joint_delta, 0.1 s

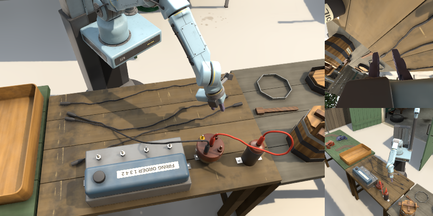R joints -1 51 -4 78 19 42 33, 736 36 116, 32 24 -92, -86 -33 -39, 28. Torso joints 529. Base. Camera 1018 -512 923, -44 38 -82, 66 76 0

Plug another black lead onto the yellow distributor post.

R499514508486532532542499 B500500500
